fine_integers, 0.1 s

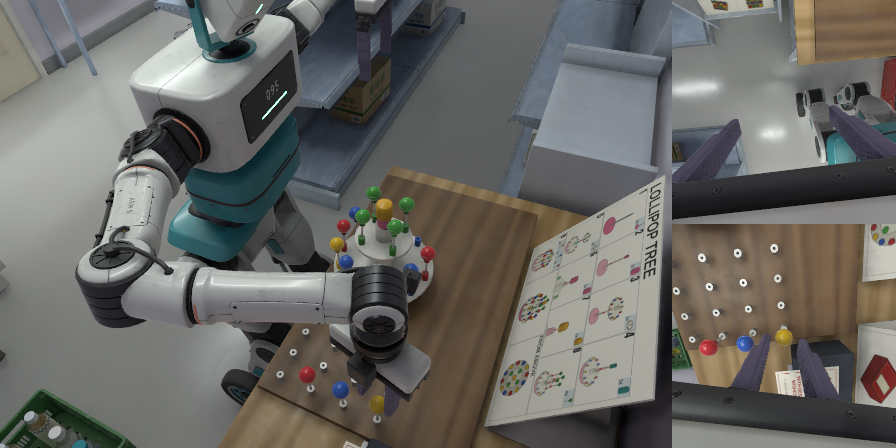R 512 -404 121, 0 1 -100, 95 -31 0, 39. L 250 299 259, 0 0 -100, 0 -100 0, 128. Base. Camera 612 -690 823, -31 61 -73, 92 40 -6
51154,-40374,12146,-25342,-18446,-48,3934,25004,29947,25877,31412,7,2,12800,0,0,0

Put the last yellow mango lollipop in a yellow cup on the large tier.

51180,-40292,11872,-25341,-18454,-57,3934,25009,29948,25877,31411,13,-2,12800,-21,0,1
